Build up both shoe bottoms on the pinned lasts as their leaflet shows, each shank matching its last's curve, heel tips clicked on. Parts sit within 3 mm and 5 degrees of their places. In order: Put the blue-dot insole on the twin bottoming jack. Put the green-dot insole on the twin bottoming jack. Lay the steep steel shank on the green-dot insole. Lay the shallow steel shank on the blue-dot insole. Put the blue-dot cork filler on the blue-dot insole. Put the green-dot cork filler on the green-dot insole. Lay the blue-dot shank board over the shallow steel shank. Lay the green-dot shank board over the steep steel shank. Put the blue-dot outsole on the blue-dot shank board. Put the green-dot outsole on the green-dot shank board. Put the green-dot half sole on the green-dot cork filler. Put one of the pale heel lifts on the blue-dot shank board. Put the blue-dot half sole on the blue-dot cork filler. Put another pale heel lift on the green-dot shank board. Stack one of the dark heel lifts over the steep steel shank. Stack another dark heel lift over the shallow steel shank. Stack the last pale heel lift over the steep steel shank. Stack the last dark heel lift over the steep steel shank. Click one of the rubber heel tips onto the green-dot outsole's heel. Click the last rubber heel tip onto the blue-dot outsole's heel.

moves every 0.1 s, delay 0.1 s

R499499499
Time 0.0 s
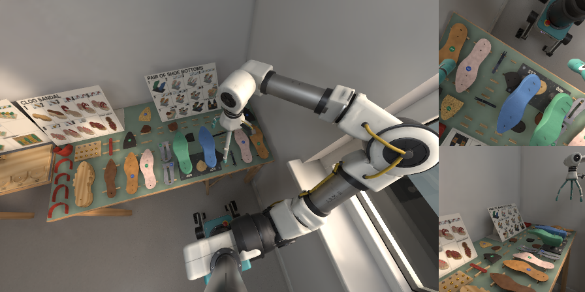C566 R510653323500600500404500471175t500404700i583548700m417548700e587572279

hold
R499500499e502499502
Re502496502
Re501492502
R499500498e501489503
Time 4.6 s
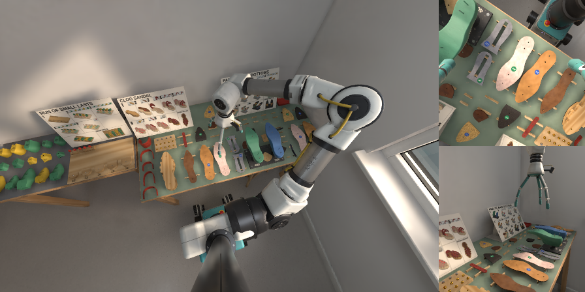C566 R505683343500600500404500471175t500404700i583548700m417548700e581578307

B504516500
B502508500
hold
hold
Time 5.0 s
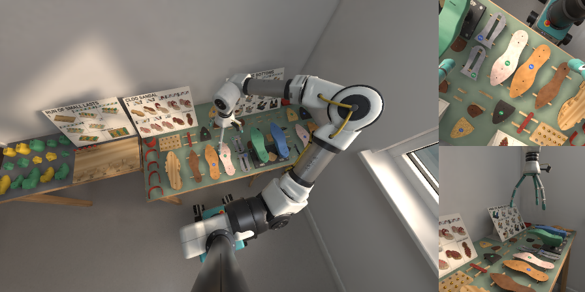C566 R505683343500600500404500471175t500404700i583548700m417548700e581578307

hold
hold
hold
hold
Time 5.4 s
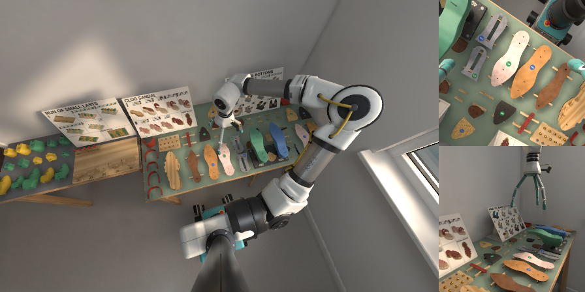C566 R504683343500600500404499471175t500404700i583548700m417548700e578578306

hold
hold
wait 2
R500498499
R504497501501500500500
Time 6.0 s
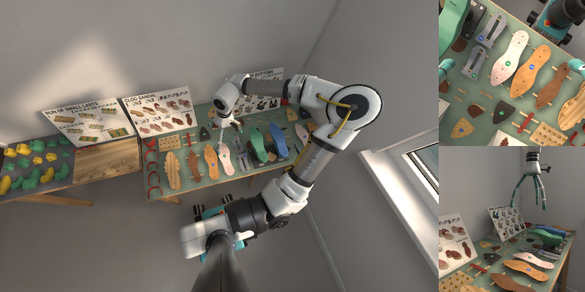C566 R503683343500600500404500471175t500404700i583548700m417548700e578578306

R510494505502500500500
R518491509503500500500
R525487513504500499500
R533484516505500499500e524501482
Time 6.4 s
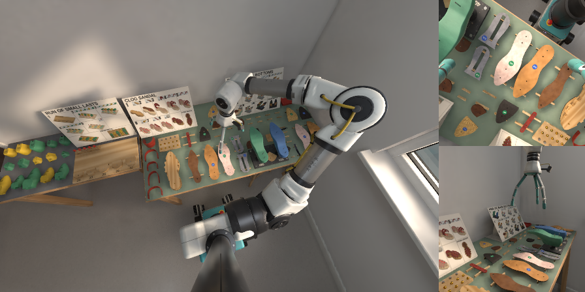C566 R508681346500600502404500471175t500404700i583548700m417548700e583578303

R540481518505500499500e528502478
R547479518506500499500e533505475
R554479518506500498500e537509473
R560480517506499498500e540513471
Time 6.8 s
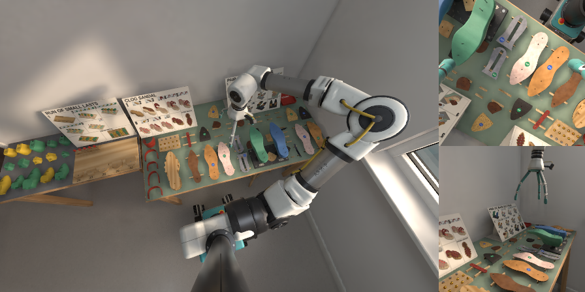C566 R523675353500600508404503471175t500404700i583548700m417548700e594580295

R564482514505499498500e542518469
R566485511505498499500e544523468
R568489507504498499500e544528468
R568494504503497499500e543533470
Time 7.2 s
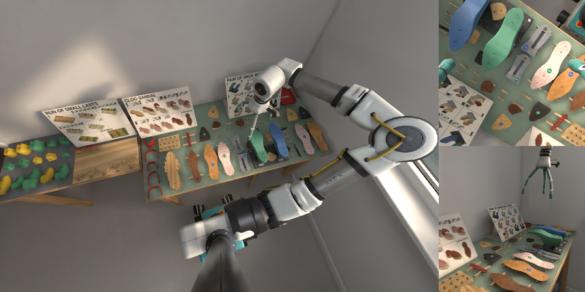C566 R545669359500599515405505470175t500404700i583548700m417548700e609587283

R566500500502496499500
R562507498500494499500
R556514496499492500500
R550520496498491500500e534552487
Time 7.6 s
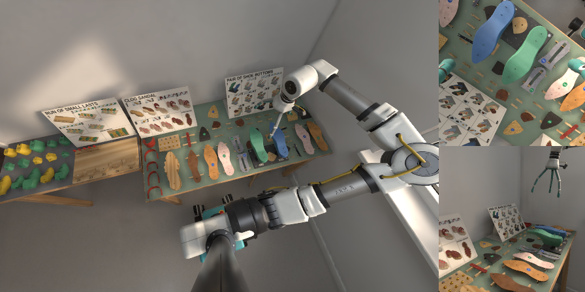C566 R568670359499599517407505465175t500404700i583548700m417548700e622601274

R541525495498489500500e530556492
R533529496497487500500e525557499
R523532498497485500500e520556503
R515533500496484500500e515554509
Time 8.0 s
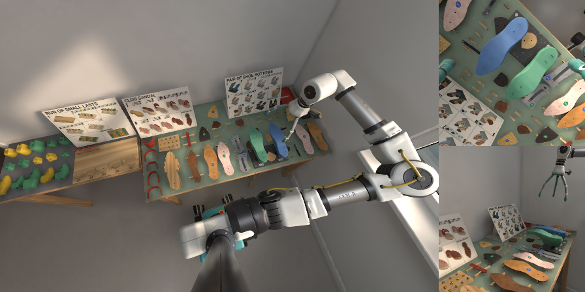C566 R582679358495599514413502452175t500404700i583548700m417548700e632621272

R507533502496482499500e509550516
R500531504496481499500e505546519
R494528506497481498500e501544523
R490524508497481498500e498539525
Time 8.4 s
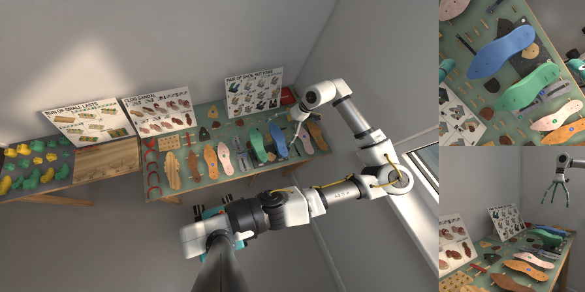C566 R585692359492599508425499434175t500404700i583548700m417548700e634638279

R487521509497481497500e494532527
R485518509497481497500
R484514509498482497500
R484510509499484497500e492516523
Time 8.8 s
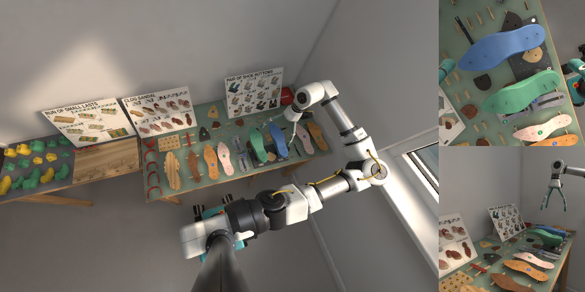C566 R581699362494600502443498418175t500404700i583548700m417548700e631649289

R485507508499485496500
R486505507499487496500
R488503506500489497500e493505516
R490501505500491497500e496500510
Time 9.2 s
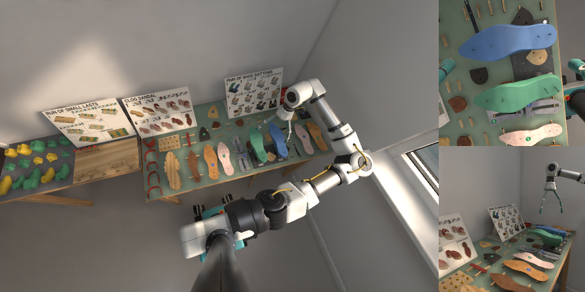C566 R576703365498600500458499409175t500404700i583548700m417548700e628655297

R493499503500494498500e497496507
R495499501500496499500
hold
hold
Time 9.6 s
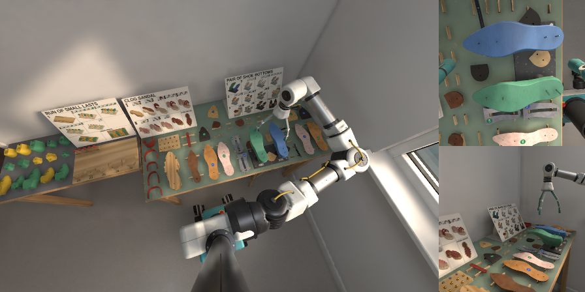C566 R574703366500600500465500406175t500404700i583548700m417548700e627653299

hold
hold
hold
R498498498
hold
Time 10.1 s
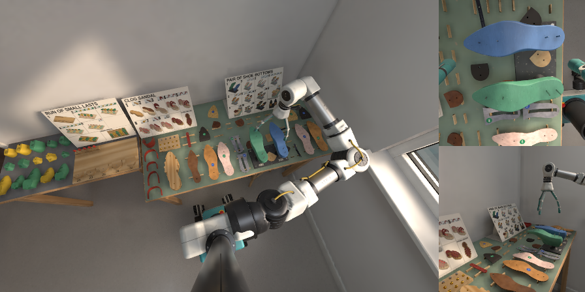C566 R574703366500600500465500406175t500404700i583548700m417548700e627653299

R498497498
hold
hold
hold
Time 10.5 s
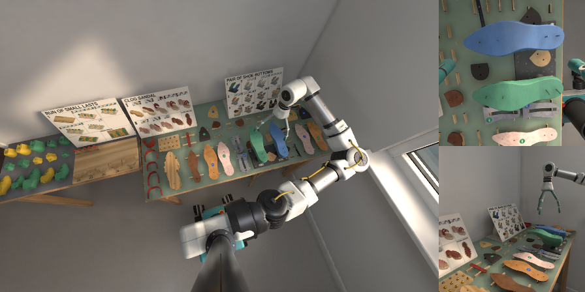C566 R574702366500600500465500406175t500404700i583548700m417548700e627653299

R503495499t500504500i497498500m503498500
R510494500t500509500i492495500m508495500
R524502503t500512500i490494500m510494500
R537513506501500500500t500511500i490495500m510495500
R547523508t500511500i490495500m510495500
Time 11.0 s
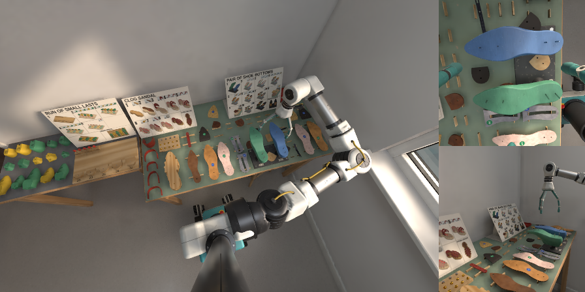C566 R581703368500600500466500406152t500418700i571541700m429541700e629652295

R553527510t500511500i491495500m509495500
R555529510501500501500t500511500i491494500m509494500
R555528511t500511500i491494500m509494500
R555528510502500501500t500505500i494497500
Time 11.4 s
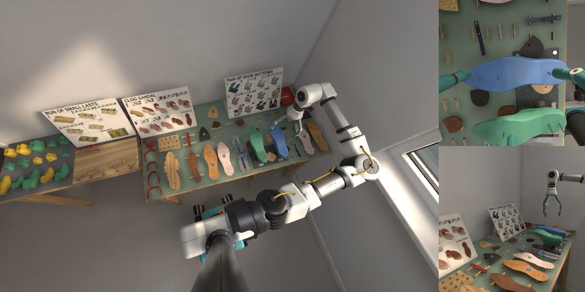C566 R600714371498600500466499406123t500433700i559534700m441534700e632649288

R555528510t500521499i474485499m526485499
R556529510502500500500t500502500i498499500m502499500
R555529510502500500500
R555529510
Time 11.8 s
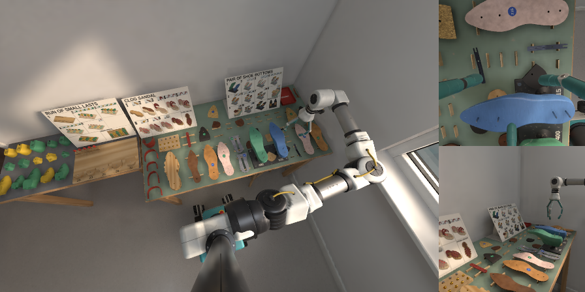C566 R619725376497600502466500406107t500439700i551530700m449529700e633649285

R555528510502500500500
R554528510502500501500
R554529510
R550534509
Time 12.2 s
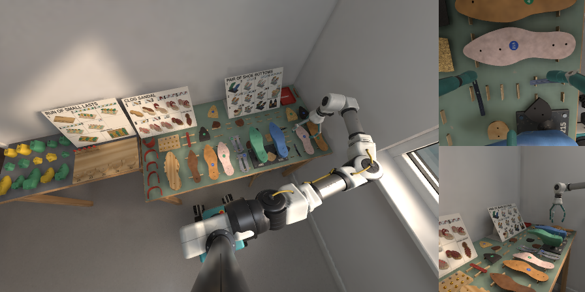C566 R639735380495600503466501406113t500437700i554531700m446531700e631652289

R543538508
R529540504
R515535502
R505523499
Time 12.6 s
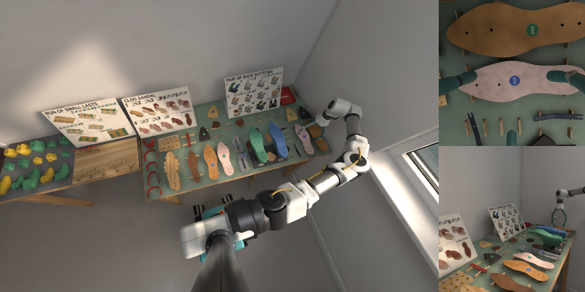C566 R651749382495600503466501406113t500437700i554531700m446531700e628658295

hold
hold
hold
hold
